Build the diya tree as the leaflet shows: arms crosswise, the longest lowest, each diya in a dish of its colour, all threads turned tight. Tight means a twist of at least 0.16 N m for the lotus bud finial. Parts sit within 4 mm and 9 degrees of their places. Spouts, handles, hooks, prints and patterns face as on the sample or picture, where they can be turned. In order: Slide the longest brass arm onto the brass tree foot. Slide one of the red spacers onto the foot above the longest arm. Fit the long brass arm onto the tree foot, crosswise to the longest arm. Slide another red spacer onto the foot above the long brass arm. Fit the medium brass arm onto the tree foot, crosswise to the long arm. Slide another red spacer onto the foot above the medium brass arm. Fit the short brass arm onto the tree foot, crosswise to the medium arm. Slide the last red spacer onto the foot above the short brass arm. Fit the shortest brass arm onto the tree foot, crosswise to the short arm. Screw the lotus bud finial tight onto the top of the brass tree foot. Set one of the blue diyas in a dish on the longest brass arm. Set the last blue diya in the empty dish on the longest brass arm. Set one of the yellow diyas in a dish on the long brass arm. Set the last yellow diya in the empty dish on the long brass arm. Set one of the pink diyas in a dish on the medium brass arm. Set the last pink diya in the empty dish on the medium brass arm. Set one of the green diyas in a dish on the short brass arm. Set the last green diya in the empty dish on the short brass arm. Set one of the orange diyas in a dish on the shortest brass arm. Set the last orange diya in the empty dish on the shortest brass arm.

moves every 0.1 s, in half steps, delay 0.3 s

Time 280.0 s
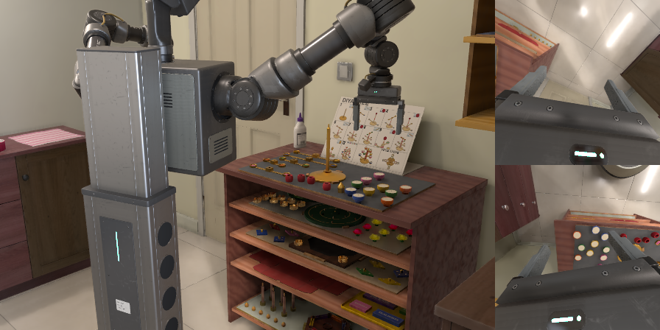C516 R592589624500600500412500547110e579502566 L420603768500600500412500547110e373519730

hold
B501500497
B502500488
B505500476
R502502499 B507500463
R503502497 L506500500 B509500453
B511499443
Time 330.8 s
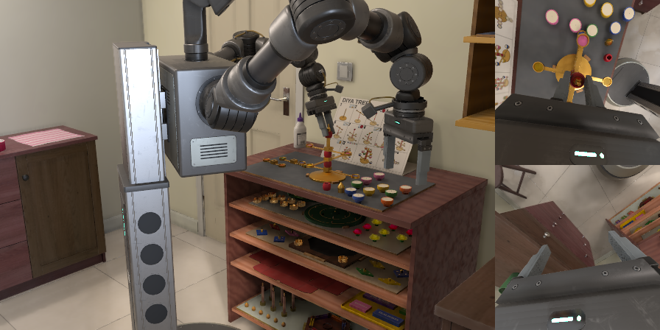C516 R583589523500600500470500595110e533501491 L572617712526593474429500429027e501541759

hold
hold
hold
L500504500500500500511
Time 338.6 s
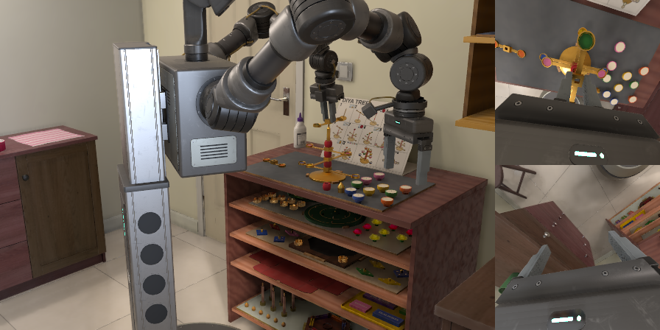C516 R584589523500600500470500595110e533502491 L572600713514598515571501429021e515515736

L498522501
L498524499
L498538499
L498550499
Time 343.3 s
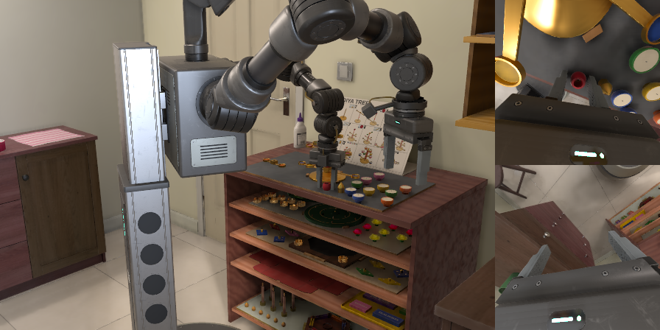C516 R583589523500600500470500595110e533502491 L566651680500600500586500449038e536550723

hold
hold
L500494500
L502472501502498501494
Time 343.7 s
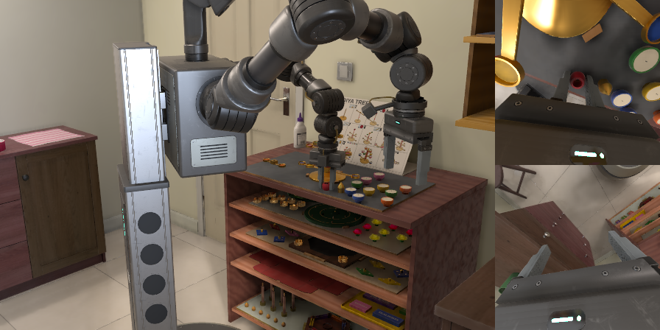C516 R583589523500600500470500595110e533502491 L566651680500600500586500449027e536550723

L505444504502494501500
L511416512502488499500
L515400521502482499500e483430510
L521396535502476499500e478428512
L523400550500472500500e472434519
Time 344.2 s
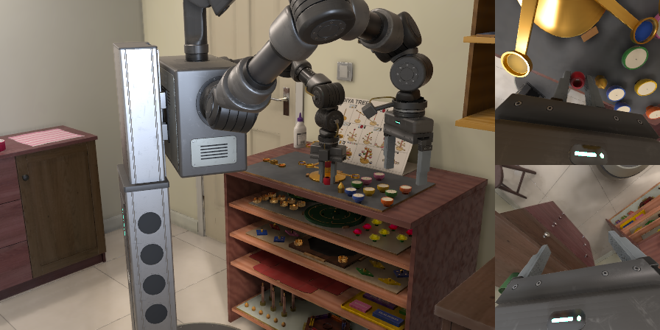C516 R584589523500600500470500595110e533502491 L567642681500600501588500453027e535544724

L520406562499468502500e466440526
L513412570499468502500e460430524
L507414577500470500500e456432525
L503416578498470499500e452442530
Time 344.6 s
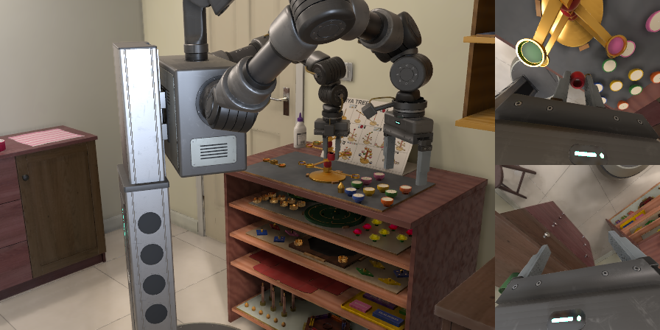C516 R584589523500600500470500595110e533502491 L571622689500600501595500469027e529531728

L496428572498472499500e455454527
L495440569499476502500e460454518
L495460555500482500500e470466512
L497478539500486500500e481482509
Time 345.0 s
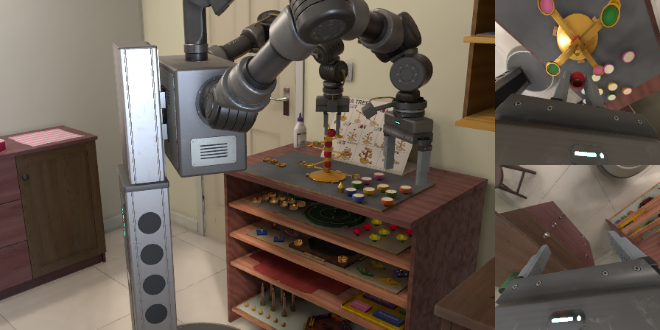C516 R583589523500600500470500595110e533502491 L572606704500600500599500489027e520519733

L498494520
hold
hold
L498500499
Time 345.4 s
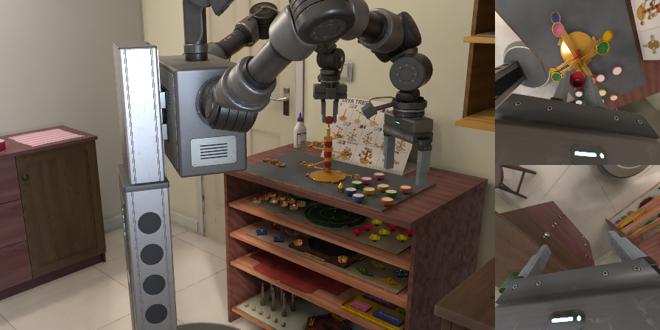C516 R583589523500600500470500595110e533502491 L571600712500600500600500500027e516515735

hold
L498504501
L499514502
L499522502
L500526500
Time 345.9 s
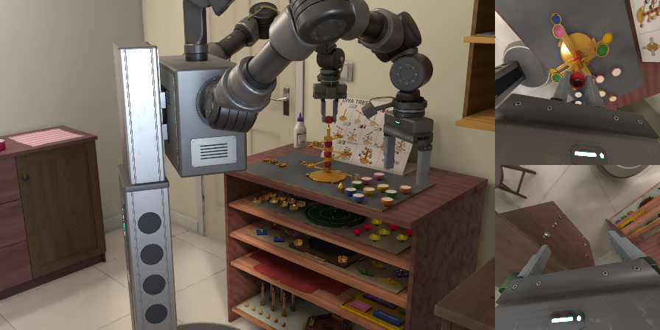C516 R583589523500600500470500595110e533501491 L571601712500600500600500499027e516515736

L500528500
L500532500
L498538499
L498542499
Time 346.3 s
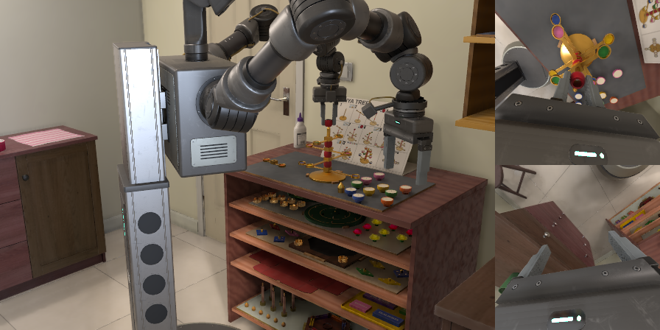C516 R584589523500600500470500595110e533501491 L571605713500600500600500499027e517518736

L498534499
hold
hold
hold
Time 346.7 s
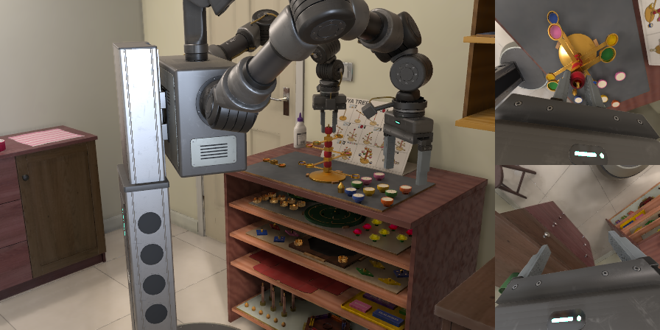C516 R584589523500600500470500595110e533502491 L571612713500600500600500499027e518522738

hold
L498502499500500500511
hold
hold
hold
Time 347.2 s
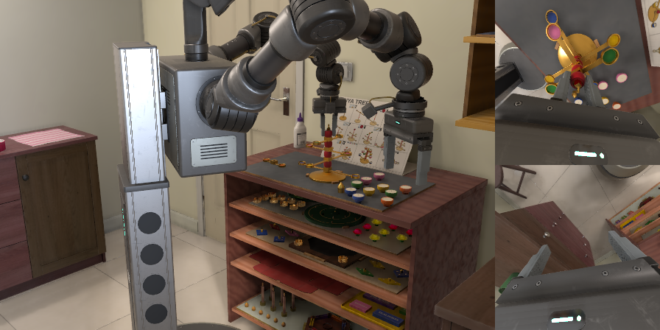C516 R584589523500600500470500595110e533502491 L571613713500600500600500499027e518523738

L501496502
L501476511
L498456522
L491452533500496500500
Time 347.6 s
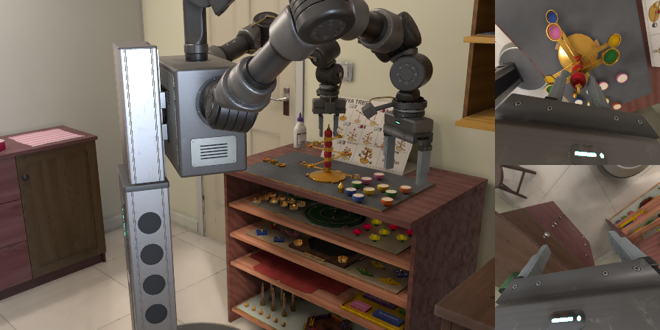C516 R583589523500600500470500595110e533502491 L571613713500600500600500499038e518523738

L478468542500492500493
L460498553500484500500e458496538
L442526565500476500500e447512556
L429548567499472502500
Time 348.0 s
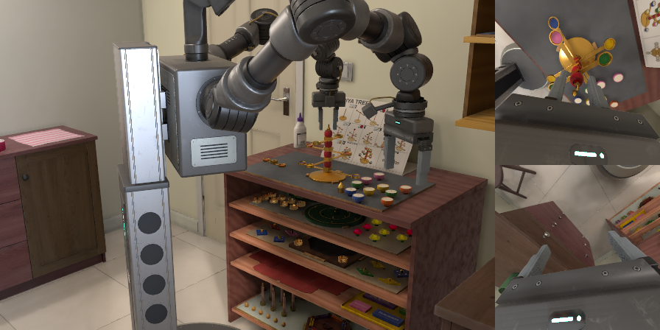C516 R583589523500600500470500595110e533501491 L570606717500600500600500501038e514519740

L425558566500470500500
L423562566500470500500
L426562564500470500500
L426562564500472500500
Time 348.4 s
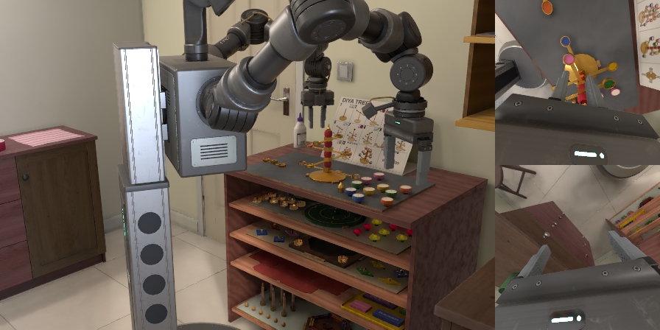C516 R583589523500600500470500595110e533501491 L559612729500600500599500516031e503523752

L426564564500472500500e431538547
L426564564500470500500e430542542
L428562563500472500500e428558542
L431564559500474500500e431564537
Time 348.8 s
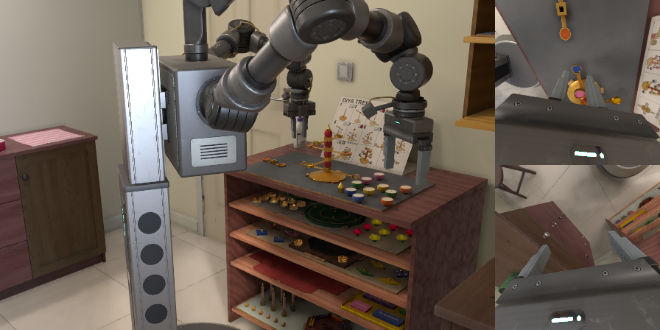C516 R583589523500600500470500595110e533502491 L544624742500600500593500536031e489532763

L439562553500476500500e438554528
L456552539502482501500e455542518
L473538523502488501500e474536511
L487520511e486522506
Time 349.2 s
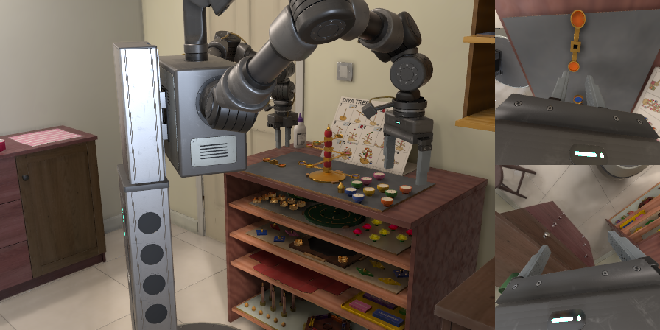C516 R583589523500600500470500595110e533501491 L530637754500600500585500553031e476543770

L495508503
hold
hold
hold
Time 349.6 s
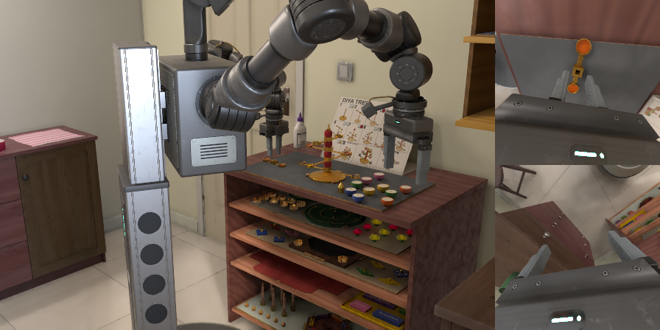C516 R584589523500600500470500595110e533501491 L525643758500600500581500559031e472548772

L502514501
L502530501
L502540501
L502536501
